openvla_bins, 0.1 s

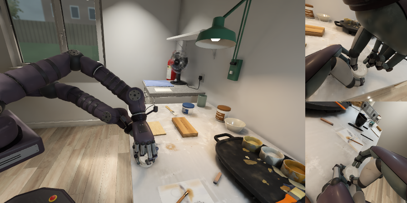R -26 227 582, -4 93 36, 40 34 -85, 30, tips 14 22 138, 23 65 139, 6 68 140, -9 32 68, -22 32 61. L -27 251 595, 14 87 -47, -97 4 -22, 30, tips 15 -10 140, 15 -72 141, 7 -38 65, -9 -36 58, -23 -36 52. Camera 458, 4 -94 -35

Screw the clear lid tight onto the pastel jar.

128 124 127 128 127 127 91 128 127 128 128 129 128 128 130 128 128 128 128 128 128 128 128 128 128 128 128 128 35 128 128 128 128 128 128 128 128 128 128 128 128 128 128 128
